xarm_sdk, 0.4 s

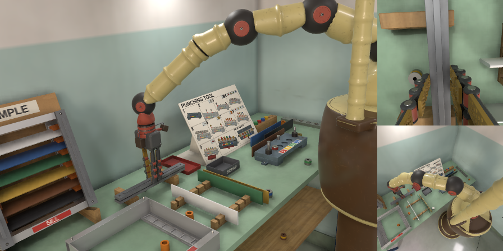R 464 645 896, -1 -1 -100, -94 -35 1, 31. Base. Camera -640 997 1483, 86 -40 -33, -44 -89 -7
arm.set_servo_cartesian([463.6, 645.4, 896.3, 179.2, 0.0, -69.4])
arm.set_gripper_position(201)
base.move(0.0, 0.0, 0.0)

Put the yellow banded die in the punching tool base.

arm.set_servo_cartesian([464.6, 646.7, 896.1, 179.2, 0.0, -69.4])
arm.set_gripper_position(0)
base.move(0.2, -0.1, 0.0)
